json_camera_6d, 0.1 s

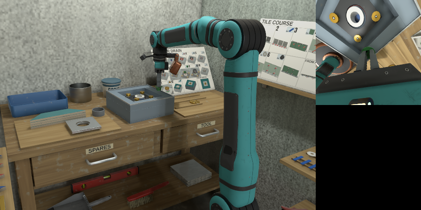R 5 -107 1414, -3 94 34, -2 -34 94, 10. Camera 517, 3 -94 -34
{"arm": {"position": [0.005, -0.107, 1.414], "rotation": [-0.999, -0.017, -0.031, -0.023, -0.339, 0.941], "gripper": 0.010}}

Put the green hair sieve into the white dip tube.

{"arm": {"position": [-0.064, -0.102, 1.402], "rotation": [-0.999, -0.024, -0.034, -0.025, -0.336, 0.942], "gripper": 0.000}}
